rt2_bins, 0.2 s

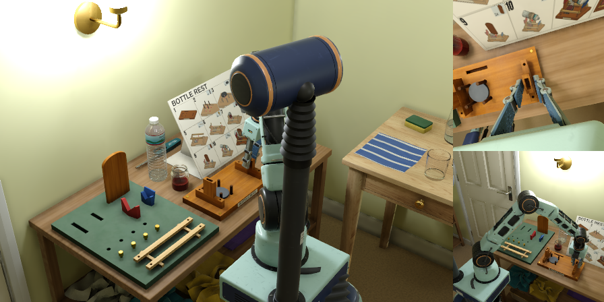R 421 -401 859, 21 1 -98, 0 -100 -1, 28. Base. Camera -569 975 1964, 53 -66 -53, -78 -62 0

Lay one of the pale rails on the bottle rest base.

0 128 128 138 128 128 128 203 128 128 128
